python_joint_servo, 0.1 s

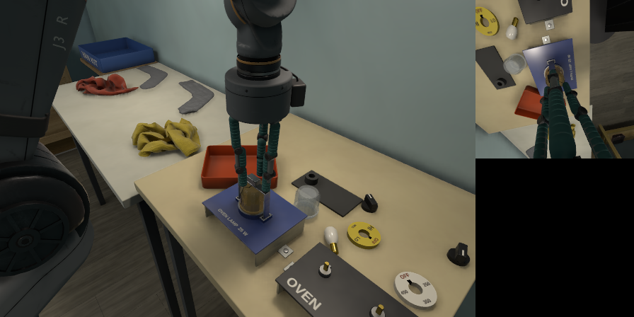R joints -32 25 21 111 -14 55 52, 524 126 134, 1 0 -100, -87 -50 -1, 36. Torso joints 778. Camera 235 -182 474, 51 64 -58, 77 -63 -2
arm.servo_j([-0.564, 0.441, 0.370, 1.941, -0.251, 0.962, 0.915])
arm.gripper.move(0.036)
torso.move(0.778)

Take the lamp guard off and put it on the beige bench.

arm.servo_j([-0.567, 0.444, 0.377, 1.949, -0.245, 0.943, 0.920])
